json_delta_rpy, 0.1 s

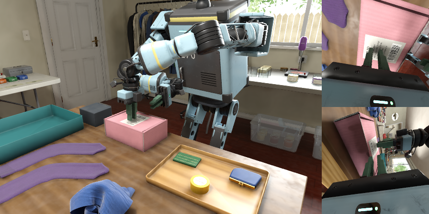R 366 -52 915, 97 11 -21, 21 5 98, 12. L 512 -33 906, 3 -1 -100, -99 -10 -3, 16. Base. Camera 1064 648 1277, -69 -64 -35, -68 74 -1

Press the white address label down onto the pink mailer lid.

{"left": {"position": {"x": -8.3, "y": -0.2, "z": -3.0}}}
